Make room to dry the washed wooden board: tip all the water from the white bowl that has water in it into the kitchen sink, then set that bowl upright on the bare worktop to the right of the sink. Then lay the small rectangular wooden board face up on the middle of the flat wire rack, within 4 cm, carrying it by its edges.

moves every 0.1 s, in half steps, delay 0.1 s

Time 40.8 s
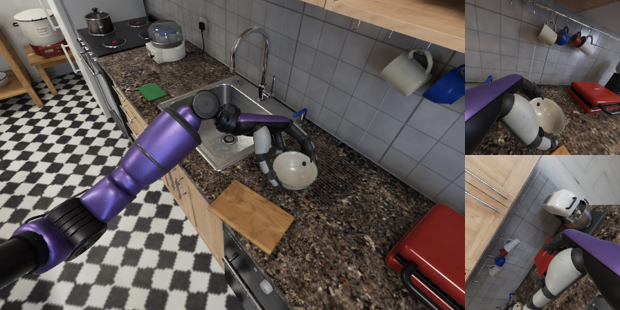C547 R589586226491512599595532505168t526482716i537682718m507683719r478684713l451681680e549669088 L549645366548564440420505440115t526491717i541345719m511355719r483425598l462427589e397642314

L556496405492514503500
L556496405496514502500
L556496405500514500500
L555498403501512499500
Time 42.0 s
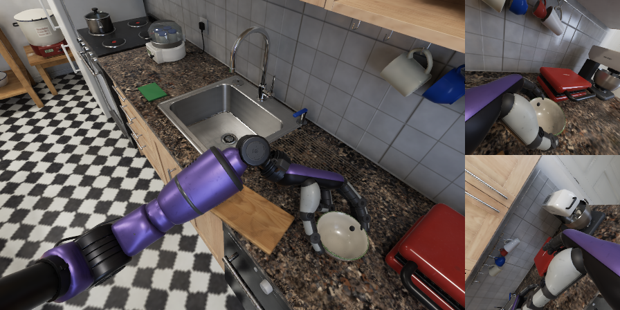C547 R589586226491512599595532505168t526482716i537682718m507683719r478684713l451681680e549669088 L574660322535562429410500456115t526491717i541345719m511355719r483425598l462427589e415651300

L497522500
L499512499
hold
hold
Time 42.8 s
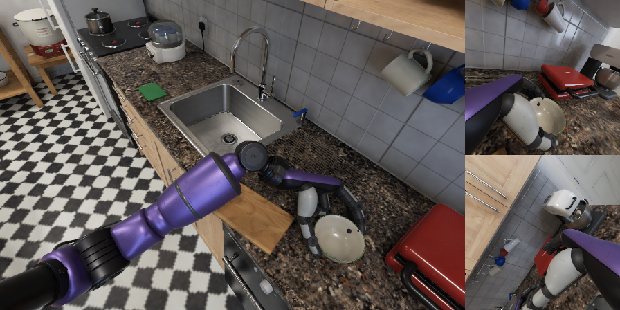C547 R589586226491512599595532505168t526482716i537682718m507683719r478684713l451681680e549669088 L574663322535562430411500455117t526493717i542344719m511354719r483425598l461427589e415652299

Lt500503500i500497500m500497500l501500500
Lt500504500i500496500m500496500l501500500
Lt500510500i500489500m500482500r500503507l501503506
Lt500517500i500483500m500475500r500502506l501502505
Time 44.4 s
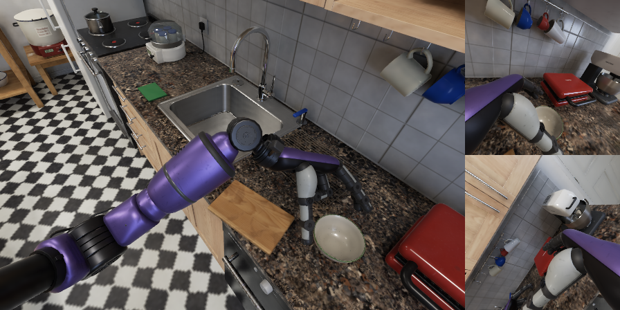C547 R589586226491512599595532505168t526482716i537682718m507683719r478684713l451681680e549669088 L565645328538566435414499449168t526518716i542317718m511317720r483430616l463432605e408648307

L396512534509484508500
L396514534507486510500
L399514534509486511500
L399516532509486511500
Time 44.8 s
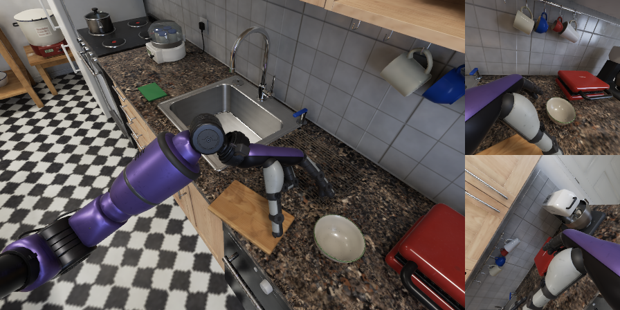C547 R589586226491512599595532505168t526482716i537682718m507683719r478684713l451681680e549669088 L543648337544573449424500435168t526518716i542317718m511317720r483430616l463432605e385652307

L398516533509486514500
L398516533509488514500
L403514533507488512500
L409516530506488514500
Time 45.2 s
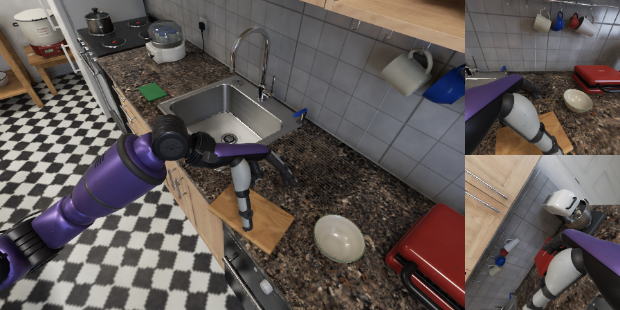C547 R589586226491512599595532505168t526482716i537682718m507683719r478684713l451681680e549669088 L524650344546580460433502426168t526519716i542318718m511317720r483430616l463432605e369652306

L426514524505490513500
L448510517505496510500
L473506508502500507500
hold
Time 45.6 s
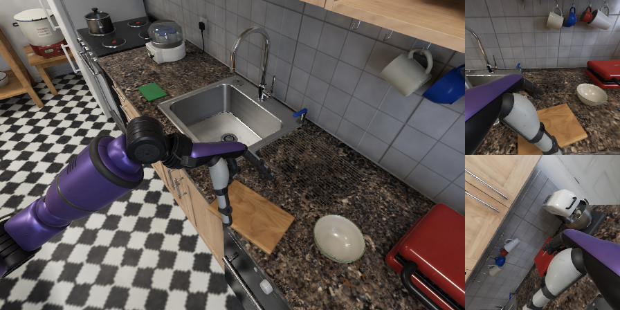C547 R589586226491512599595532505168t526481716i537682718m507683719r478684713l451681680e549669088 L510653350545584468440502420168t526519716i542318718m511317720r483430616l463432605e354651304

hold
hold
hold
hold
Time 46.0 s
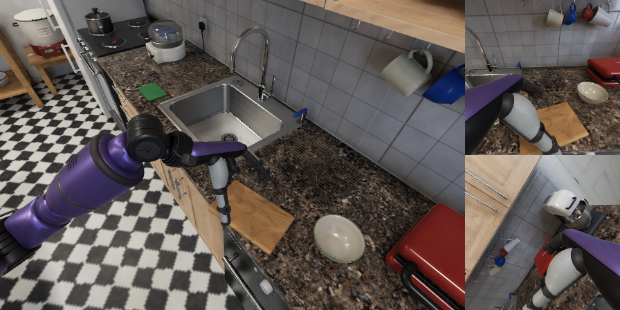C547 R589586226491512599595532505168t526482716i537682718m507683719r478684713l451681680e549669088 L510653350543584467439501421168t526519716i542318718m511317720r483430616l463432605e355650305

L497502497
L496502499
hold
hold
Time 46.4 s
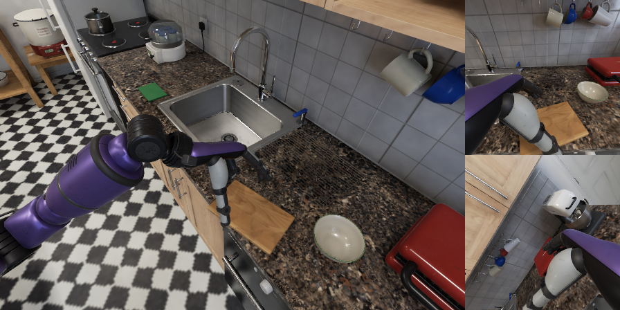C547 R589586226491512599595532505168t526482716i537682718m507683719r478684713l451681680e549669088 L510654350543584467439501421168t526519716i542318718m511317720r483430616l463432605e355650305

hold
Li499500500m500502500
Li495500500m499526499
L499498499i490500500m497577474
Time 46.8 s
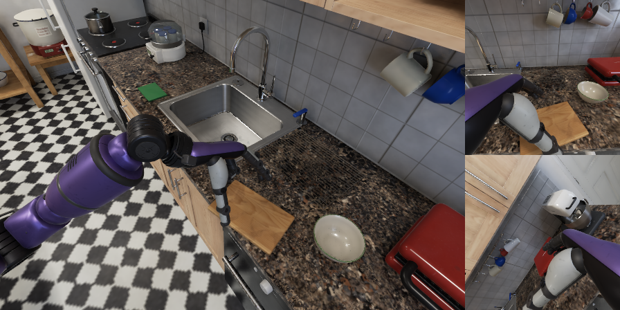C547 R589586226491512599595532505168t526482716i537682718m507683719r478684713l451681680e549669088 L510654350543584467439500421168t526519716i540317718m510325720r483430616l463432605e355650305

Li488500499m499597432
Li490501499m502567420
L499498499500500500500i495499499m503525443
hold
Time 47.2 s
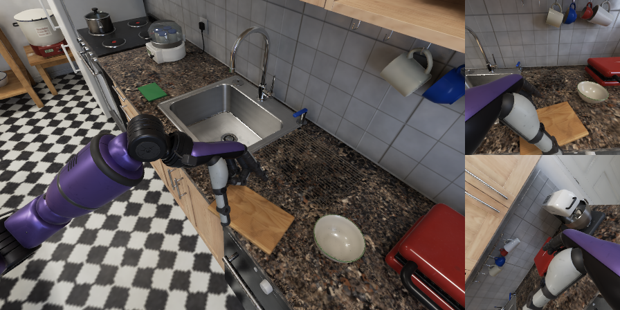C547 R589586226491512599595532505168t526482716i537682718m507683719r478684713l451681680e549669088 L510654350543584467439500421119t526518716i527323719m510422643r483430616l463432605e355650305

Lm500501493
hold
hold
hold
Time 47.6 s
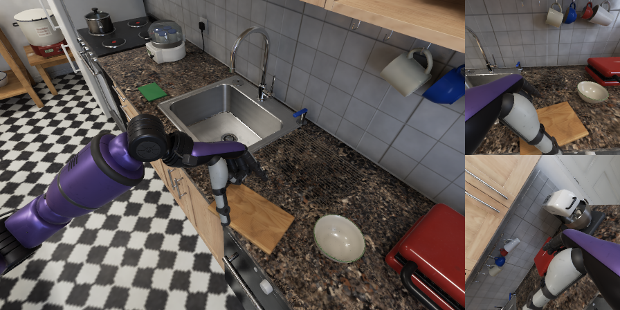C547 R589586226491512599595532505168t526482716i537682718m507683719r478684713l451681680e549669088 L510654350543584467439500421119t526518716i527322719m511424630r483430616l463432605e355650306

hold
hold
hold
hold
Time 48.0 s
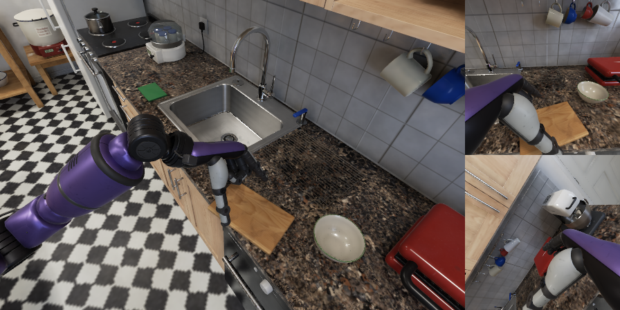C547 R589586226491512599595532505168t526482716i537682718m507683719r478684713l451681680e549669088 L510654350543584467439500421119t526518716i527322719m511424630r483430616l463432605e355650306

hold
hold
L507518493t500495501i499501500
L518538487
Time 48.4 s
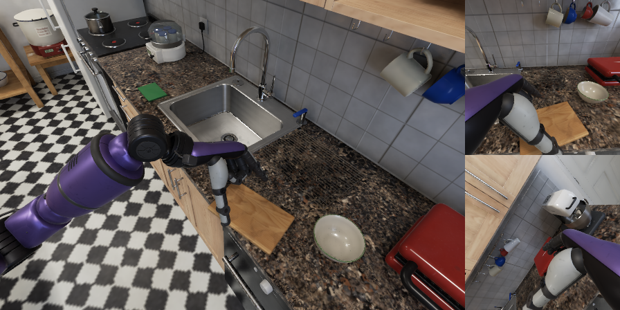C547 R589586226491512599595532505168t526481716i537682718m507683719r478684713l451681680e549669088 L510655349543584467439500421117t526517717i526323719m511424630r483430616l463432605e355651305

L522556485
L517556491i500496499
L505548491
L498536496
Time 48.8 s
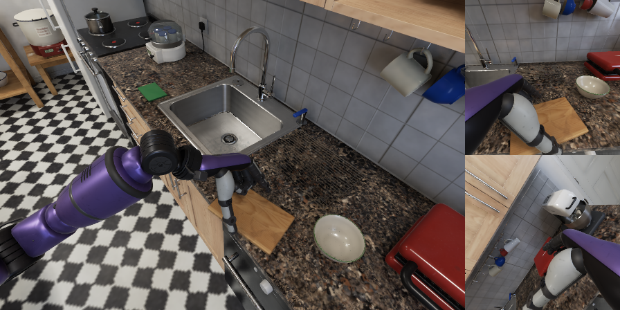C547 R589586226491512599595532505168t526482716i537682718m507683719r478684713l451681680e549669088 L515667347542584466438499422113t526513717i526324719m511424630r483430616l463432605e357655301

L497526500
L497522500
L496514499500500500500
hold
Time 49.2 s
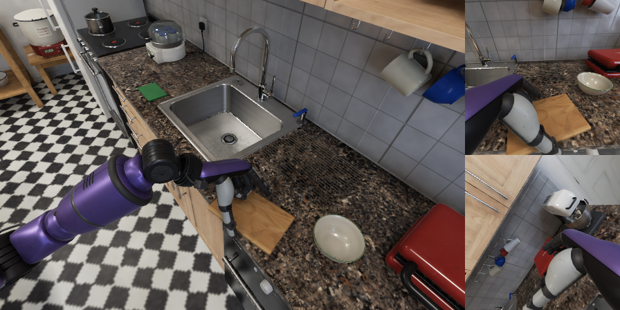C547 R589586226491512599595532505168t526482716i537682718m507683719r478684713l451681680e549669088 L514671347543584467438501421114t526514717i527322719m511424630r483430616l463432605e355656299

L499508499i499501500
hold
Lt500497501i499504500
Li499505500
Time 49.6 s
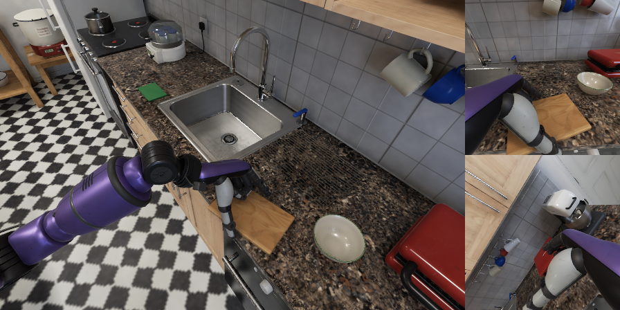C547 R589586226491512599595532505168t526482716i537682718m507683719r478684713l451681680e549669088 L514671347544584468438502421115t527515717i527324720m511424630r483430616l463432605e355656298

Li499504500
Lt500497501
hold
hold
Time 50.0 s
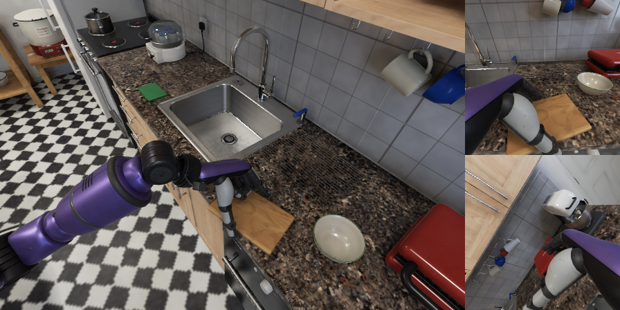C547 R589586226491512599595532505168t526482716i537682718m507683719r478684713l451681680e549669088 L514671347544584468438502421112t527515717i528330721m511424630r483430616l463432605e355656298

Lt500493502
Lt500492502i499499500m500500497r500500497l500499497
L498506496m500500496r500499496l500499496
L498496496m500500495r500499496
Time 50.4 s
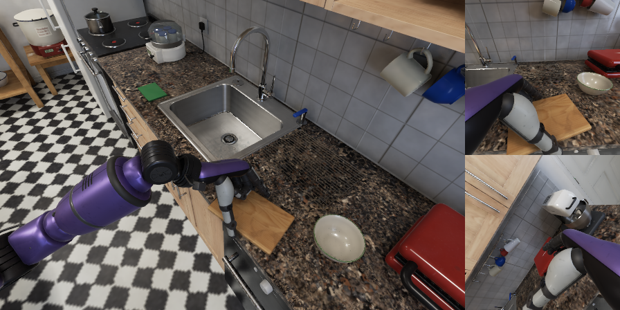C547 R589586226491512599595532505168t526482716i537682718m507683719r478684713l451681680e549669088 L514670347544584468438502421111t527513718i528329721m511424628r483430614l463432603e355656298

L500482497l501500498
L500466500
L499454501t500496501m500500499r499500498l501500499
L497458500t500496501i500501500m500500498l500499498
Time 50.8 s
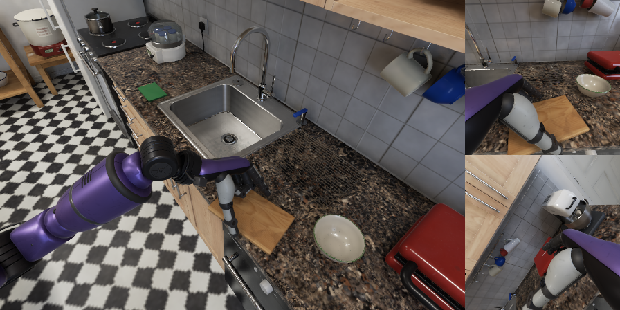C547 R589586226491512599595532505168t526482716i537682718m507683719r478684713l451681680e549669088 L514666347543584467439501421105t527508719i527330721m511424624r483429611l463431600e356655300

L499468499t500497500r500499498
L499484499t499502498i499496498m500500507r500501506l500501505
Lt499503498i499493497
Lt499501499
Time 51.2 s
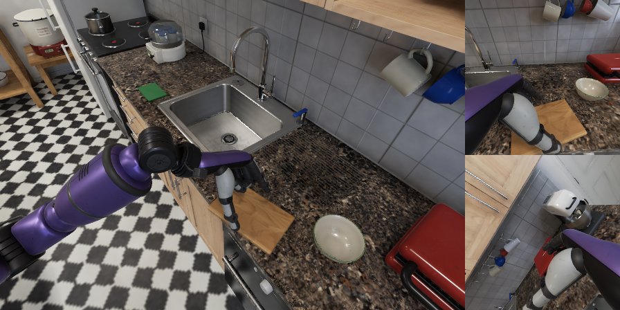C547 R589586226491512599595532505168t526482716i537682718m507683719r478684713l451681680e549669088 L514661347542584467438500421100t526506718i527335722m511424627r483430613l462432602e357653303

L499498499500500500500t500497499i500493497l501500501
Lt500496500i500493497
L497496497t500496500
Lt500494500i500488497
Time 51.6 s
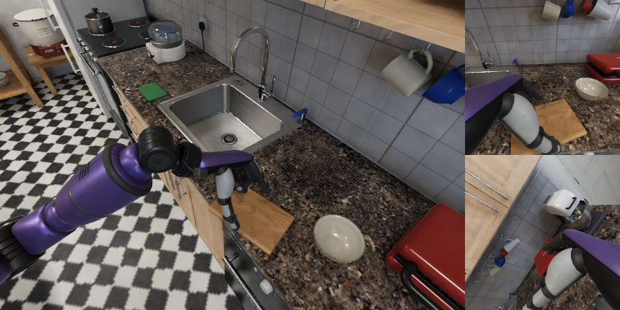C547 R589586226491512599595532505168t526482716i537682718m507683719r478684713l451681680e549669088 L514661347542584467438500421097t526503718i526336722m511424630r482430616l463432604e357653303

Lt500495500
Lt500496500
Lt500495500
hold
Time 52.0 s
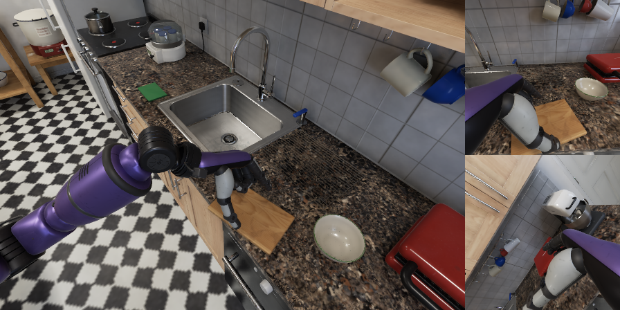C547 R589586226491512599595532505168t526482716i537682718m507683719r478684713l451681680e549669088 L514661347542584467438500421095t526497718i526326720m511424630r482430616l463432604e357653303

Lt500496500
Lt500496500
Lt500496500
Lt500496500
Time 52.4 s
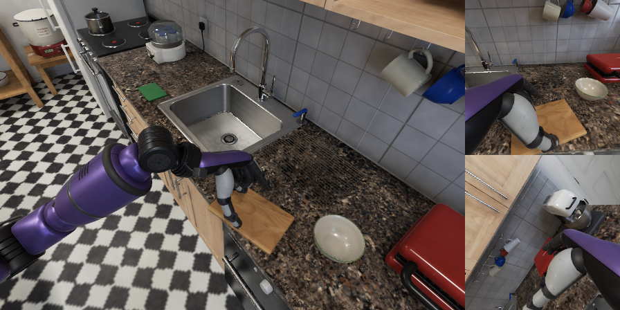C547 R589586226491512599595532505168t526482716i537682718m507683719r478684713l451681680e549669088 L514661347542584467438500421090t526491718i526326720m511424630r482430616l463432604e357653303

Lt500496500
Lt500496500
Lt500497500
Lt500497500
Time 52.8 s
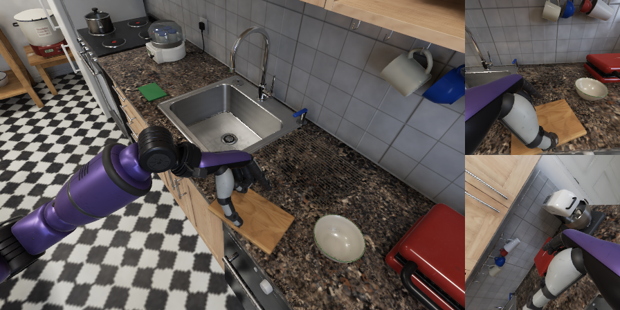C547 R589586226491512599595532505168t526482716i537682718m507683719r478684713l451681680e549669088 L514661347542584467438500421086t527487718i526326720m511424630r482430616l463432604e357653303

Lt500497500
hold
Lt500497500
hold
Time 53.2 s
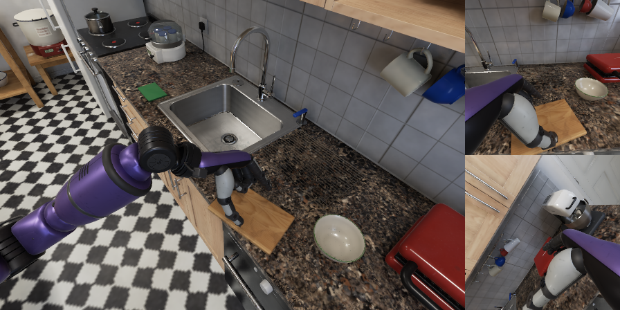C547 R589586226491512599595532505168t526482716i537682718m507683719r478684713l451681680e549669088 L514661347542584467438500421083t527484718i526326720m511424630r482430616l463432604e357653303

Lt500498500
Lt500498500
hold
Lt500498500
